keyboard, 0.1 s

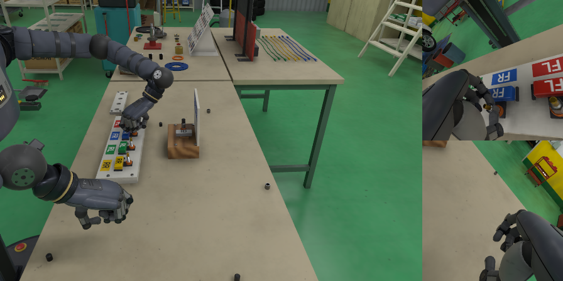R -195 498 473, 6 100 3, 87 -6 48, 15, tips 17 26 106, 17 68 108, 7 44 74, -10 40 66, -21 39 59. L -256 581 984, -4 100 -3, 84 5 54, 3, tips 18 -33 106, 18 -59 108, 7 -45 63, -10 -43 56, -22 -42 51. Base. Camera 621, 2 52 85, 100 -3 0

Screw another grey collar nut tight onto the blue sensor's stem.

R> x1 L> d1 w1 q10 z4 thumb 0 2 1 index -1 -1 0
